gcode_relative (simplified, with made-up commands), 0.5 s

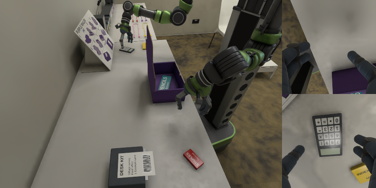R 525 -445 56, 1 0 -100, -74 -68 -1, 91, tips 0 -55 146, 12 54 147, -12 53 147. L 461 316 93, 0 0 -100, 81 -58 0, 69, tips 0 44 145, 12 -42 146, -12 -42 146. Base. Camera 778 649 571, -22 -70 -68, -94 34 -3

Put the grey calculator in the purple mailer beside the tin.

T1 G91 G1 X0.6 Y0.2 Z-4.9 A0.0 B0.0 C0.0 S92.1
T2 G91 G1 X0.8 Y8.4 Z-3.5 A0.0 B0.0 C0.0 S69.5
